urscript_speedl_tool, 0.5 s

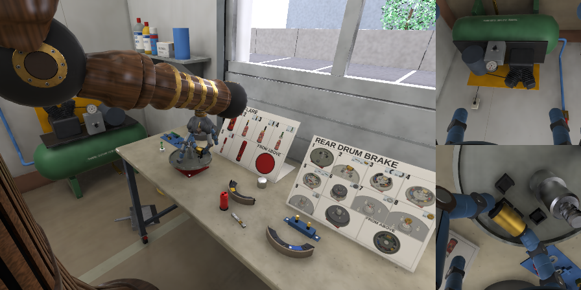R -91 565 1028, -5 100 -3, -70 -1 71, 53, tips 0 -36 178, 115 0 177, 0 36 178, -116 0 177. L -842 275 1269, -20 87 46, -17 43 -89, 195, tips 0 110 179, 110 0 179, 0 -110 179, -110 0 179. Base. Camera 653, 0 47 88, 100 0 0

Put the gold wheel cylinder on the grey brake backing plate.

speedl(in_tool([0.001, 0.000, -0.017, 0.00, 0.00, 0.00]), a=5) # right
rq_move(205) # right
set_thumb([0.000, 0.000, 0.000]) # right
set_index([0.000, 0.000, 0.000]) # right
set_middle([0.000, 0.000, 0.000]) # right
set_ring([0.000, 0.000, 0.000]) # right
speedl(in_tool([0.000, 0.000, 0.000, 0.00, 0.00, 0.00]), a=5) # left
rq_move(0) # left
set_thumb([0.000, 0.000, 0.000]) # left
set_index([0.000, 0.000, 0.000]) # left
set_middle([0.000, 0.000, 0.000]) # left
set_ring([0.000, 0.000, 0.000]) # left
set_base([0.000, 0.000, 0.000])
